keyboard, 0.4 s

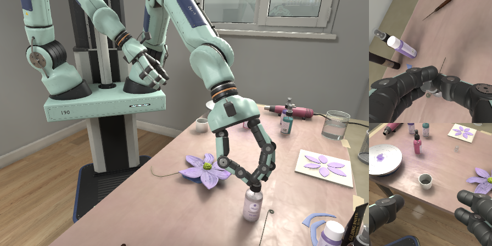R -83 217 878, 69 72 -9, -12 0 -99, 79, tips 0 -52 176, 15 50 178, -15 50 178. L 154 309 418, 32 78 -54, -93 37 -1, 0, tips 0 14 175, 15 2 173, -15 -18 178. Camera 1180, 0 41 91, 100 -1 0

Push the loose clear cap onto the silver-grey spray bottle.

L> r2 thumb 0 1 1 middle 0 1 0
